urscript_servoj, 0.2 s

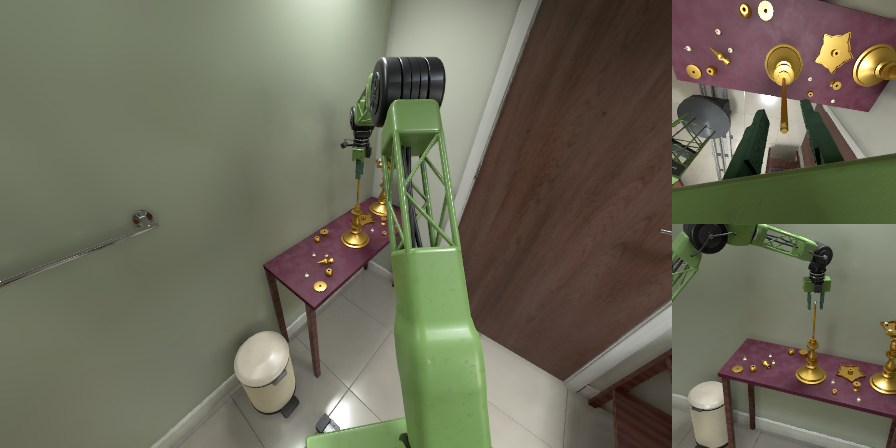R joints 4 40 72 0 67 -69, 983 -68 1066, 0 0 -100, 90 -43 0, 42. Torso joints 566. Base. Head -9 35. Camera 27 182 1504, 81 -12 -58, -15 -99 0
servoj([0.0722, 0.7060, 1.2589, -0.0050, 1.1754, -1.1996])
rq_move(153)
set_torso([0.566])
set_base([0.000, 0.000, 0.0000])
set_head([-0.1497, 0.6191])

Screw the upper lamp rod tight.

rq_move(249)
set_head([-0.1479, 0.6198])
